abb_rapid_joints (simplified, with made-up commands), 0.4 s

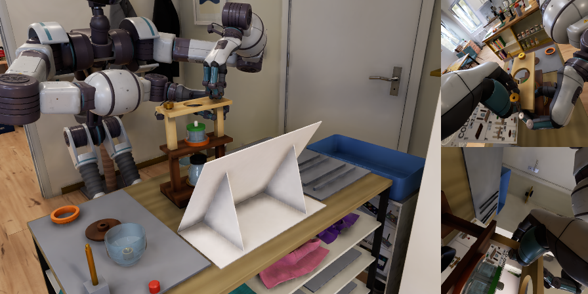R joints 110 29 -98 127 -1 -65 10, 680 130 247, 97 -7 -25, 7 100 0, 18, tips 20 37 152, 28 75 154, 6 76 154. L joints 101 48 -55 107 93 -80 -10, 687 130 326, 0 1 -100, -40 92 1, 20, tips 22 -38 152, 34 -79 154, 8 -78 153. Torso joints 448. Base. Camera 1549 -568 588, -72 58 -38, 64 77 -3
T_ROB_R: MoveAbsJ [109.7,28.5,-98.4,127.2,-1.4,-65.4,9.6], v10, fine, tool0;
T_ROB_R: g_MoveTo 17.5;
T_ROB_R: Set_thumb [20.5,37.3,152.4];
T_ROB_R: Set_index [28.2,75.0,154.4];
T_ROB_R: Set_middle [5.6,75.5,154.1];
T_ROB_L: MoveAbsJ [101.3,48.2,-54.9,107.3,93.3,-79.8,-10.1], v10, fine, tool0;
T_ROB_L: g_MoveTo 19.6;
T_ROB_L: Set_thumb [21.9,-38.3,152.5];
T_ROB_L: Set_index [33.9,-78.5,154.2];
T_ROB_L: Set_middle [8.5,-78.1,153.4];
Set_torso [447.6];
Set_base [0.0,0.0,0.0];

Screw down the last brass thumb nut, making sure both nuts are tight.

T_ROB_R: MoveAbsJ [109.7,28.5,-98.4,127.3,-1.5,-65.5,9.6], v10, fine, tool0;
T_ROB_R: g_MoveTo 2.8;
T_ROB_R: Set_thumb [25.0,70.4,140.4];
T_ROB_R: Set_index [28.8,50.4,144.4];
T_ROB_R: Set_middle [6.3,63.9,148.7];
T_ROB_L: MoveAbsJ [101.6,40.3,-53.3,93.9,109.8,-95.1,-49.1], v150, fine, tool0;
T_ROB_L: g_MoveTo 7.5;
T_ROB_L: Set_thumb [22.4,-37.9,152.2];
T_ROB_L: Set_index [33.8,-78.7,154.3];
T_ROB_L: Set_middle [8.6,-77.8,153.1];
Set_base [0.0,0.1,0.0];
